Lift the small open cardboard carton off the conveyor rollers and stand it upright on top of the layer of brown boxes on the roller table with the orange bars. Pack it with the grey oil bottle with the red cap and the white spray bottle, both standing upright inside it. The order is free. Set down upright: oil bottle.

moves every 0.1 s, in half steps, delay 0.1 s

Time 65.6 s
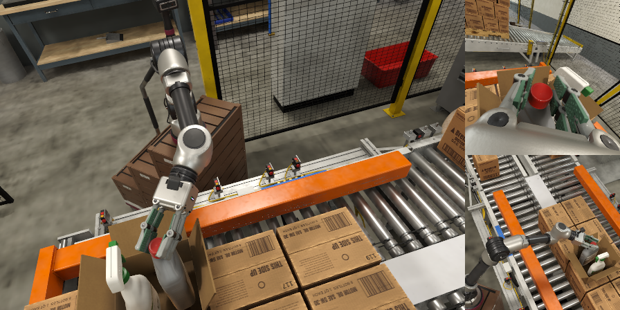C545 R448644326468534411406500534037

R500520506
R498512504
R500504504
R498498504
hold
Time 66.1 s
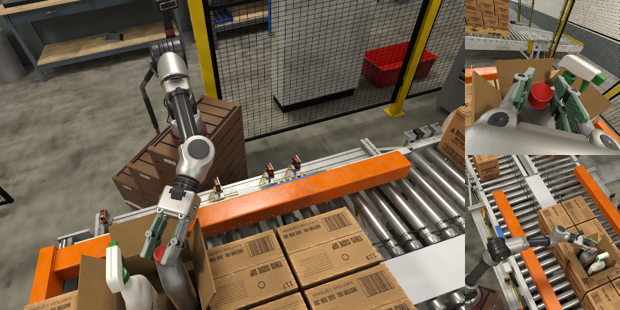C545 R448649326469534411406500533037

hold
R498500502500500500521
hold
hold
hold
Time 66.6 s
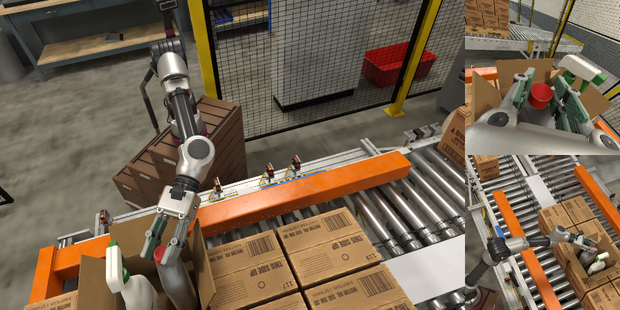C545 R448650326469534411406500533038

hold
R498496504
R500492508500500500540
R503480516500500500540
R509466530500500500540
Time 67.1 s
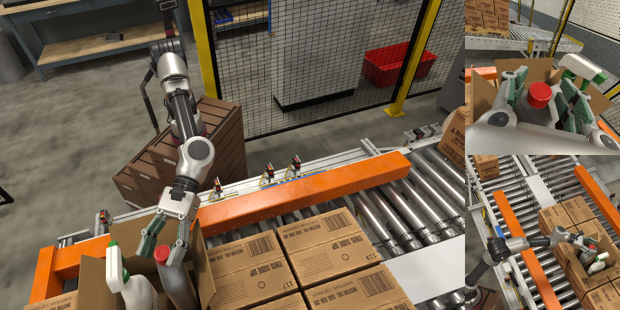C545 R448650327469534411406500533070

R514448543500500500520
R518438553
R518426561
R519426563
R518428561
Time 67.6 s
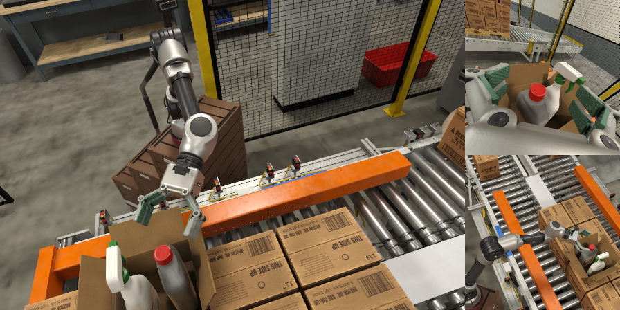C545 R452638337469534411406500533112

R516436553
R514450541
R509466530
R503482516
hold
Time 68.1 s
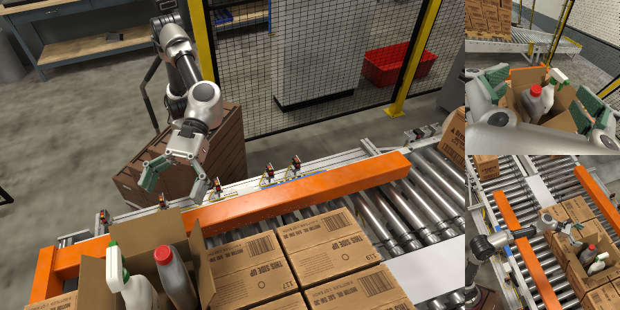C545 R456625348469534411406500533112

hold
hold
hold
R500494504
hold
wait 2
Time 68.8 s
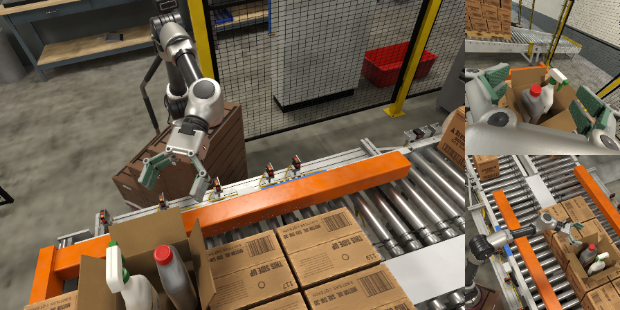C545 R456624348469534411406500533112

hold
hold
hold
hold
R498496504
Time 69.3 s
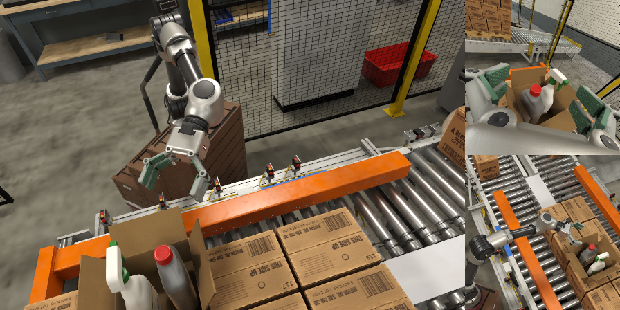C545 R456624348469534411406500533112

hold
hold
hold
hold
hold
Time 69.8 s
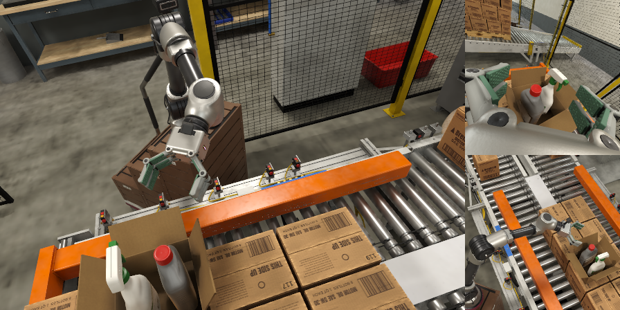C545 R456624348469534411406500533112

done
